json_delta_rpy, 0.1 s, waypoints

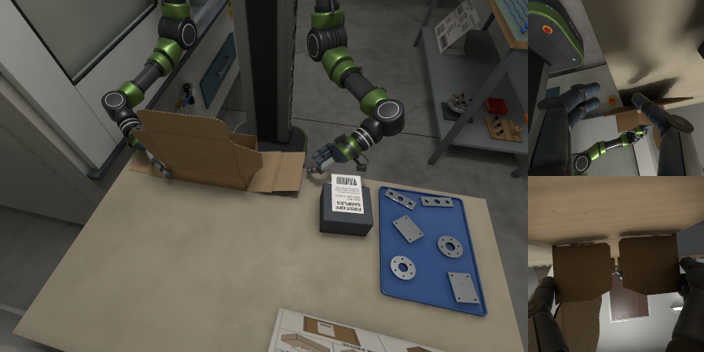R 558 -111 849, -6 91 -41, -100 -6 1, 126, tips 0 -91 135, 12 89 137, -12 90 137. L 505 303 827, 2 -67 -74, 95 -23 23, 44, tips 0 31 146, 12 -30 147, -12 -30 146. Base. Camera 1015 299 1472, -55 -17 -82, -24 97 -4

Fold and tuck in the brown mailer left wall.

{"right": {"position": {"x": 0.0, "y": -0.7, "z": 0.0}, "rotation": {"roll": -0.1, "pitch": 0.0, "yaw": -0.1}, "thumb": {"thumb_x": 0.0, "thumb_y": 1.3, "thumb_z": 0.7}, "index": {"index_x": 0.0, "index_y": -0.1, "index_z": 0.1}, "middle": {"middle_x": 0.0, "middle_y": -2.4, "middle_z": 0.9}}, "left": {"position": {"x": 0.6, "y": -17.9, "z": 2.3}, "rotation": {"roll": 0.2, "pitch": -0.2, "yaw": -0.2}, "thumb": {"thumb_x": 0.0, "thumb_y": -0.1, "thumb_z": 0.2}, "index": {"index_x": 0.0, "index_y": -0.4, "index_z": 0.1}, "middle": {"middle_x": 0.0, "middle_y": -0.4, "middle_z": 0.1}}, "base": {"forward": 0.3, "left": 0.0, "turn_left": 0.0}}
